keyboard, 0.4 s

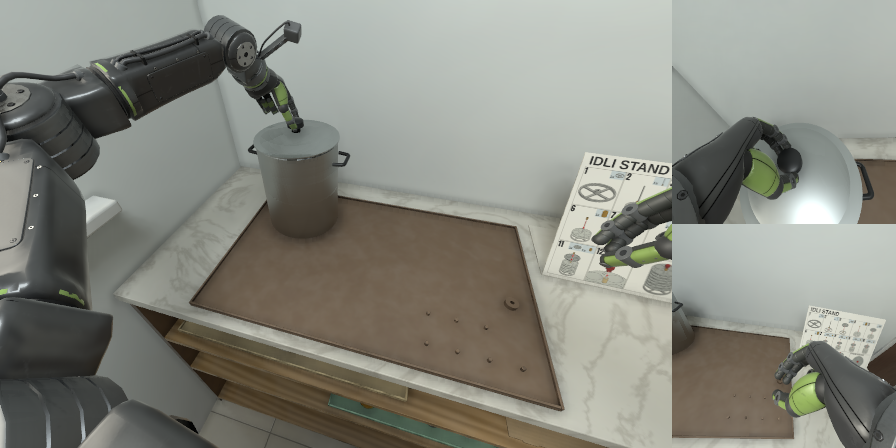R 314 239 215, -35 91 22, 55 1 83, 14, tips 15 32 124, 24 61 125, 6 62 126, -10 40 66, -21 39 60. L -102 275 653, 37 93 6, 15 0 -99, 32, tips 15 -23 124, 23 -71 125, 6 -69 125, -10 -43 55, -22 -42 51. Base. Camera 1441, 0 68 73, 100 0 0

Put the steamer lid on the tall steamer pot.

L> a3 f2 w1 x15
